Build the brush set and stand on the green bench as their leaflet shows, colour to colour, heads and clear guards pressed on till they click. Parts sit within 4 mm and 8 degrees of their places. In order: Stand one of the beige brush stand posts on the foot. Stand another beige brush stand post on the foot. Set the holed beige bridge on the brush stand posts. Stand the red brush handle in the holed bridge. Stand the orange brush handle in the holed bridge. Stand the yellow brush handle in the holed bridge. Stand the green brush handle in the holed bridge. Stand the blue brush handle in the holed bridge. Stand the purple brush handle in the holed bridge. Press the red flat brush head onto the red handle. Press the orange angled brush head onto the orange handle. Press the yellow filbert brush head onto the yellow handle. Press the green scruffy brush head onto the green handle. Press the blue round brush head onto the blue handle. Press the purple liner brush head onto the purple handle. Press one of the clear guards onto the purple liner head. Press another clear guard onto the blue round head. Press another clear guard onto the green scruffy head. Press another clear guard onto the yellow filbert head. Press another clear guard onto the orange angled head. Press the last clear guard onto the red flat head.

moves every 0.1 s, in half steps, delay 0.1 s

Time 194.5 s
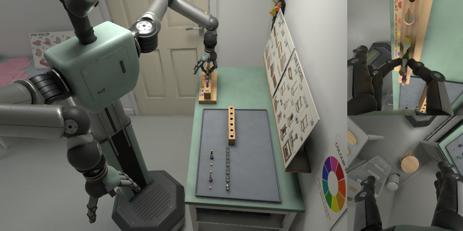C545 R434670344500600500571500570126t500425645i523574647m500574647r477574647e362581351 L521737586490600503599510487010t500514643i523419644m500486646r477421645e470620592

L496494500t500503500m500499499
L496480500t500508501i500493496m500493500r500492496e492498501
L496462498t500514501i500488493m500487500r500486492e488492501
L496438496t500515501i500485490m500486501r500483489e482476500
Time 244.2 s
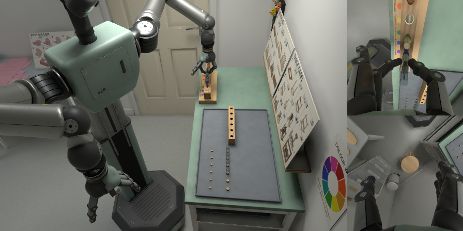C545 R434670344501600500571500570126t500425645i523574647m500574647r477574647e362581352 L520732576495600501599505486011t500515644i523417644m500486645r477413642e467614592

L498516500
hold
L498512502
hold
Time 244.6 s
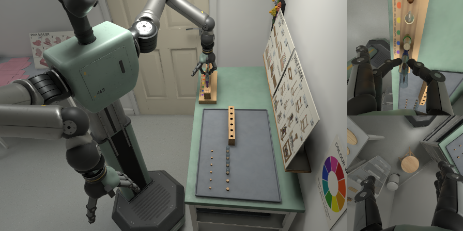C545 R433671343501600500571500570126t500425645i523574647m500574647r477574647e362581351 L520733576496600501599504486010t500514643i523417644m500486645r477413642e468614592

L498512504
Lt500484493m500527487
L498508502t500494498i500498499m500510497
L498504502t500501500i500499500m500501500
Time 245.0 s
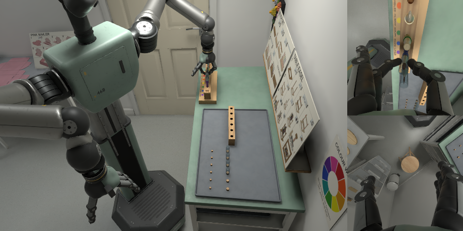C545 R433671343501600500571500570126t500425645i523574647m500574647r477574647e362581351 L520733576496600501599504486011t500514643i523417644m500485646r477413642e468614592

L498502502m500501500
L498500502t500501500m500501500
Lt500501500i500501500m500500499
L496492500t500504501i500496497m500497500r500496498
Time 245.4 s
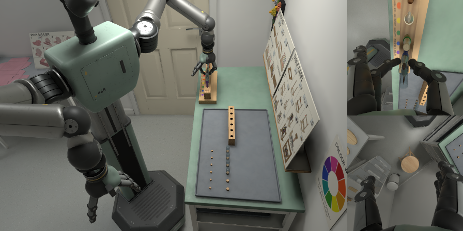C545 R434670344500600500571500570126t500425645i523574647m500574647r477574647e362581352 L520733576495600501599505486015t500516643i523417644m500483646r477413642e468614592

L496478500t500509501i500490494m500492500r500492495
L496464498t500514501i500487491m500488500
L499448492t500514501i500488491m500488500r500495496e482484500
L498440482i500490492r500493495e484484499
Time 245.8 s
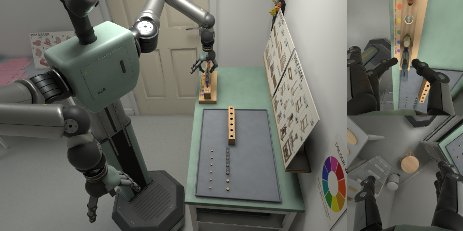C545 R434670344500600500571500570126t500425645i523574647m500574647r477574647e362581352 L520726575496600501599504486037t500528644i523405636m500473646r477406637e465611592

L500462452i500493494r500492493e506492497
L503492424t500503500i500495496r500493494e533508495
L506522410e555524493
L508540406e569532488
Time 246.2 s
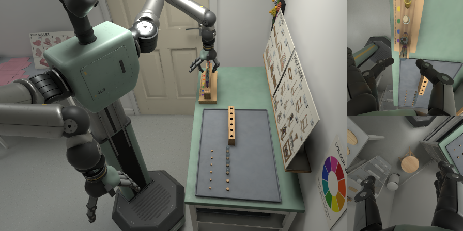C545 R434670344501600500571500570126t500425645i523574647m500574647r477574647e362581352 L521723561495600501599505486046t500533645i523397629m500469646r477399630e470612591

L508546406e574536484
L506544406e578534479
L505540402e585538469
L503538400
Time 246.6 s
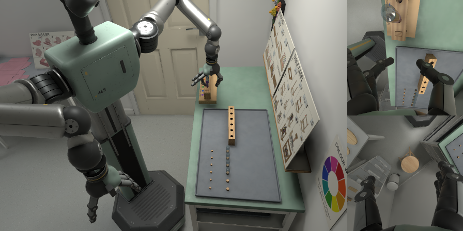C545 R434670344501600499571500570126t500425645i523574647m500574647r477574647e362581352 L523733540495600501599505486047t500533645i523397629m500469646r477398630e488620586

L505536400
L505532402498500502500
L505532400
L507530400500500500500
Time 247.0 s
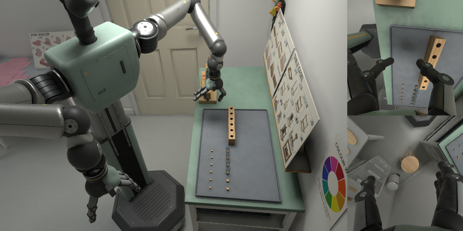C545 R434670344500600500571500570126t500425645i523574647m500574647r477574647e361581352 L524741517494600501599506486047t500533645i523397629m500469646r477398630e507628574

L507528398
L505524398
L505522398
L505520396e558532407
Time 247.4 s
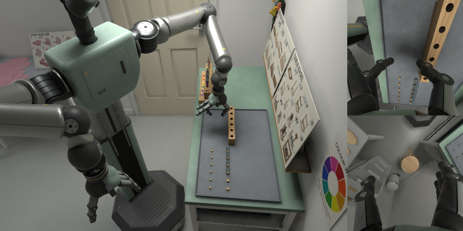C545 R434670344500600500571500570126t500425645i523574647m500574647r477574647e361581352 L526747495494600501599506486047t500533645i523397629m500469646r477398630e523636556

L505518394e553528400
L507514396e545522400
L507512396
L507510396
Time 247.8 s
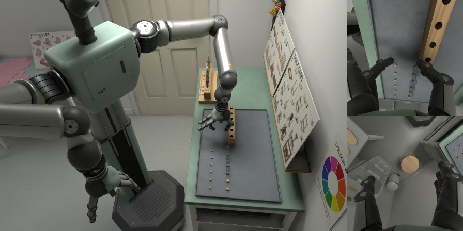C545 R434670343500600500571500570126t500425645i523574647m500574647r477574647e361581352 L528751471494600501599506486047t500533645i523397629m500469646r477398630e532642534

L505510396498500502500
L505508396
L505506396
L507504394
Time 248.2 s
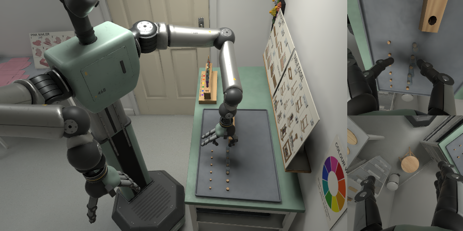C545 R434670343501600500571500570126t500425645i523574647m500574647r477574647e361581352 L529753448493600501599507486047t500533645i523397629m500469646r477398630e535647513

L507504396
L506508406
L504512430
L501512460500502500500
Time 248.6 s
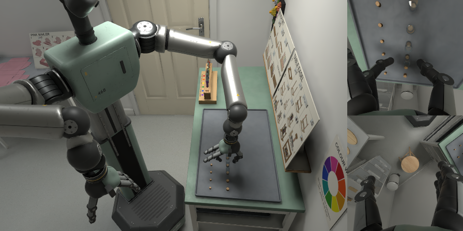C545 R434671343501600500571500570126t500425645i523574647m500574647r477574647e361581352 L531756428493600501599507486047t500533645i523397629m500469646r477398630e533650493

L499508484
hold
hold
hold
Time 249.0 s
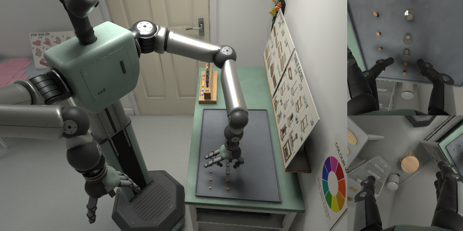C545 R434670343501600500571500570126t500425645i523574647m500574647r477574647e361581352 L531757425493600501599507485047t500533645i523397629m500469646r477398630e533651490

hold
hold
L500498502
L502498504
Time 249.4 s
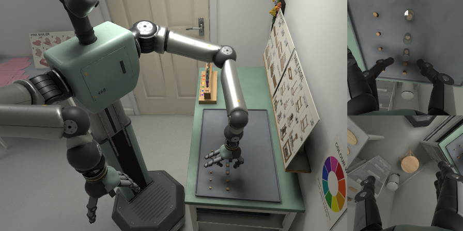C545 R434670343501600500571500570126t500425645i523574647m500574647r477574647e361581352 L531757425493600501599507485047t500533645i523397629m500469646r477398630e533651490

hold
hold
hold
hold
L498508500t500497500m500503500
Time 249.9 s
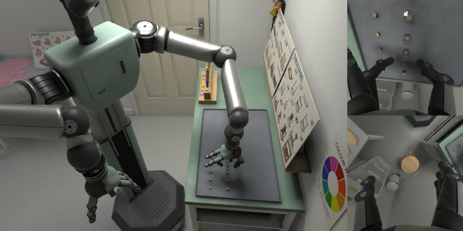C545 R434670343501600500571500570126t500425645i523574647m500574647r477574647e361581352 L531757426493600501599507485047t500533645i523397629m500469646r477398630e533651490

L498520500t500495500m500504500
L498534502500500498500
L498542502t500495500m500504500
L498536502t500495500m500504500e491514483
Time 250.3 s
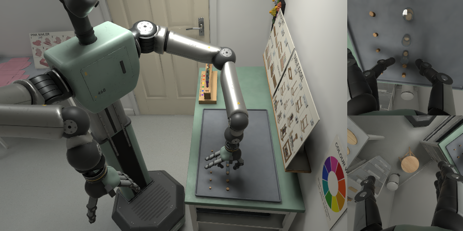C545 R434670343501600500571500570126t500425645i523574647m500574647r477574647e361581352 L531763425494600501599506486040t500529645i523397629m500472646r477398630e531655488

L498526502t500495500m500504500
L498510500t500495500m500504500
Lt500496500m500504500
Lt500496500m500504500
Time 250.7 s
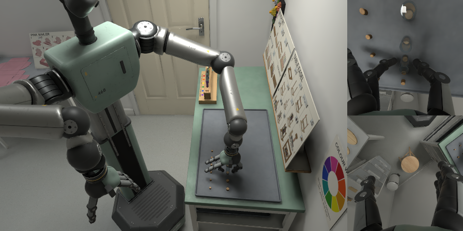C545 R434670343501600500571500570126t500425645i523574647m500574647r477574647e361581352 L531768425494600501599506486029t500524645i523397629m500477646r477398630e530656487

L500498502t500496500m500504500
Lt500496500m500504500
Lt500496500m500504500
Lt500496500m500504500
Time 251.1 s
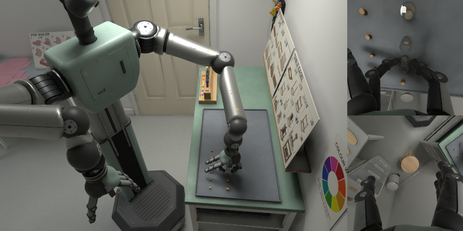C545 R434670343501600500571500570126t500425645i523574647m500574647r477574647e361581352 L531768425494600501599506486020t500520645i523397629m500482646r477398630e531656487

Lt500496500m500504500
Lt500496500m500504500
Lt500497499m500505498
Lt500488495i500503502m500519492r500504503
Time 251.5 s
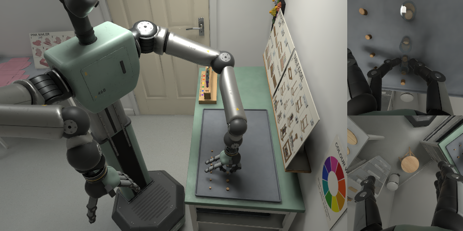C545 R434670343501600500571500570126t500425645i523574647m500574647r477574647e361581352 L531768425494600501599506486015t500516645i523397629m500484647r477398630e531656487

Lt500480490i500506505m500531483r500506505
Lt500477488i500506505m500534480r500506505
Lt500477488i500506505r500506505
L498496502i500506505r500507505
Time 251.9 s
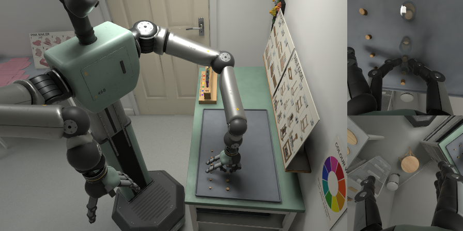C545 R434670343501600500571500570126t500425645i523574647m500574647r477574647e361581352 L531768425494600501599506486011t500515644i523403634m500486645r477404634e531656487

L498482502i500507505r500507505
L498464504i500507505r500507504
L498438518i500504503m500534480r500507504
L497424536i500504502r500507504
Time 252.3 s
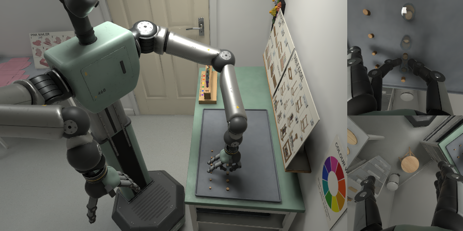C545 R434670343501600500571500570126t500425645i523574647m500574647r477574647e361581352 L531762426494600501599506485011t500515644i523411640m500486645r477412640e533652491

L495436562i500501500r500507504
L492458590
L491478604i500504502r500504502
L491490606i500506503
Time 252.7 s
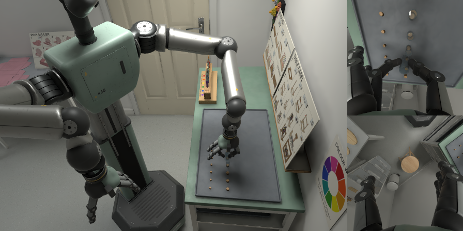C545 R434670343501600500571500570126t500425645i523574647m500574647r477574647e361581352 L530750441494600501599506486011t500515644i523413641m500486645r477419644e536646510

L493492606
L493490606t500478489i500505502r500501500
L491486604500500500500
L489484605i500504502r500501500
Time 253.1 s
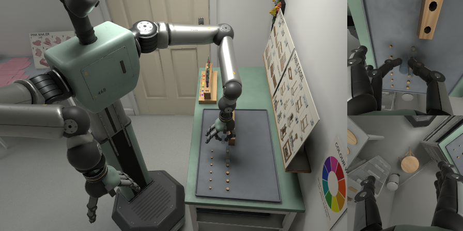C545 R434670344501600500571500570126t500425645i523574647m500574647r477574647e361581352 L529748464494600501599506486011t500515644i523420644m500486645r477422645e533642532

L489482603
L491482604
L491480604
L491478602
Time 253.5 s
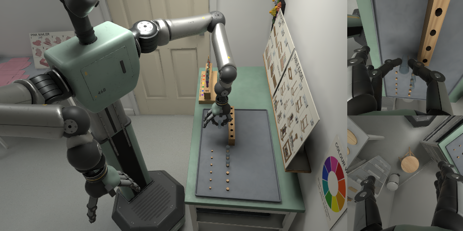C545 R434670344501600500571500570126t500425645i523574647m500574647r477574647e361581352 L527744487494600501599506486011t500515644i523423645m500486645r477422645e524636554

L491474604
L491472602500500498500
L489472599e429468574
L489468599e421472571
